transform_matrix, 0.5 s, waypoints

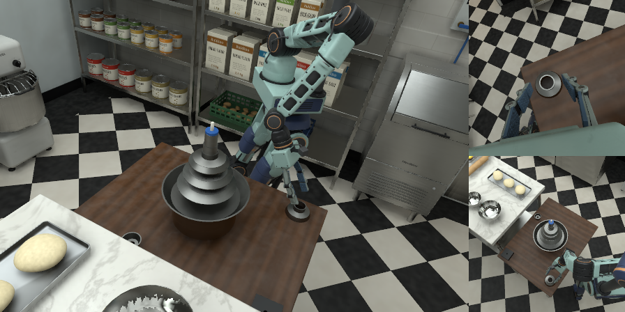R 45 442 94, -37 39 -85, 72 69 1, 74. Base. Camera 537 1191 866, -24 -76 -60, -97 21 12
matrix: -0.588 0.722 -0.366 0.045 0.608 0.692 0.389 0.442 0.534 0.006 -0.846 0.094; gripper: 0.074
base: 0.000 0.000 0.000

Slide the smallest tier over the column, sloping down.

matrix: -0.586 0.727 -0.357 0.034 0.610 0.686 0.396 0.450 0.533 0.014 -0.846 0.050; gripper: 0.063
